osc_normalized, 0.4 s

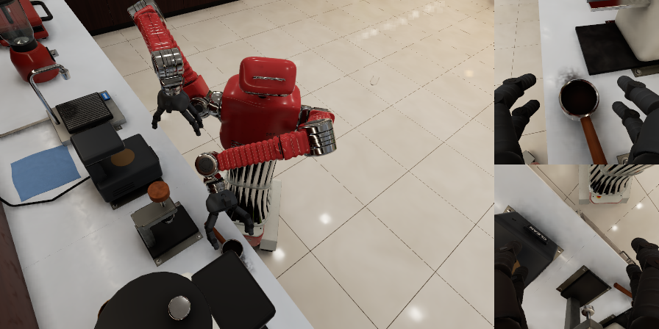R 299 -264 231, 0 0 -100, 0 100 0, 126, tips 18 -74 147, 18 74 147, -18 74 147, -18 -74 147. L 600 -23 98, 67 43 -61, 54 -84 0, 97, tips 18 56 147, 18 -56 147, -18 -56 147, -18 56 147. Camera 932 2 918, -60 -2 -80, -14 99 8

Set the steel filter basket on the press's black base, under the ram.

[0.000, 0.000, 0.000, 0.000, 0.000, 0.000, -1.00, 0.000, 0.000, 0.000, 0.000, 0.000, 0.000, 0.000, 0.000, 0.000, 0.000, 0.000, 0.000, 0.030, -0.003, -0.058, 0.015, -0.011, 0.000, -0.41, 0.000, -0.035, 0.000, 0.000, 0.028, -0.001, 0.000, 0.028, -0.001, 0.000, -0.027, 0.000]
